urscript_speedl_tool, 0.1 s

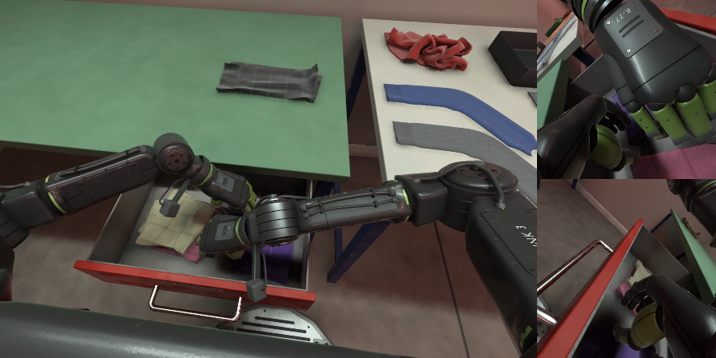R -100 570 187, -5 100 7, -99 -6 12, 34, tips 15 22 124, 21 71 125, 4 71 125, -13 72 121, -28 74 109. L -85 575 288, -4 100 1, -99 -4 12, 34, tips 15 -22 124, 21 -72 126, 4 -71 126, -12 -72 121, -27 -74 109. Base. Head 7 56. Camera 1296, 0 83 56, 100 0 0

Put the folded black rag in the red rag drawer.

speedl(in_tool([-0.006, 0.015, -0.111, 0.00, 0.00, 0.00]), a=5) # right
rq_move(164) # right
set_thumb([0.000, 0.000, 0.000]) # right
set_index([0.000, 0.000, 0.000]) # right
set_middle([0.000, 0.000, 0.000]) # right
set_ring([0.000, 0.000, 0.000]) # right
set_little([0.000, 0.000, 0.000]) # right
speedl(in_tool([-0.002, 0.017, -0.112, 0.00, 0.00, 0.00]), a=5) # left
rq_move(164) # left
set_thumb([0.000, 0.000, 0.000]) # left
set_index([0.000, 0.000, 0.000]) # left
set_middle([0.000, 0.000, 0.000]) # left
set_ring([0.000, 0.000, 0.000]) # left
set_little([0.000, 0.000, 0.000]) # left
set_base([0.000, 0.000, 0.00])
set_head([0.00, 0.00])
